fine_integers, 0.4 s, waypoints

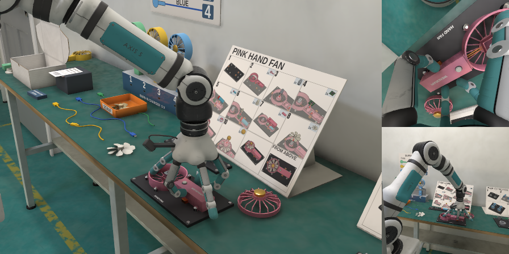R 543 -262 28, 0 -1 -100, 100 6 0, 46, tips 0 -31 132, 113 -37 129, 19 25 132, -18 25 133, -113 -37 129. Base. Camera 83 -938 545, 51 76 -40, 83 -56 0
54303,-26234,2788,21545,22823,-75,4604,0,-3053,13244,11294,-3653,12880,1859,2532,13229,-1835,2513,13257,-11303,-3697,12893,0,0,0

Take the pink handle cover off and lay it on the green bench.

54336,-26344,2710,21542,22818,-76,3661,0,-2553,13244,11271,-3614,12873,1454,1977,13229,-1431,1958,13256,-11370,-3635,12827,-5,-20,-1
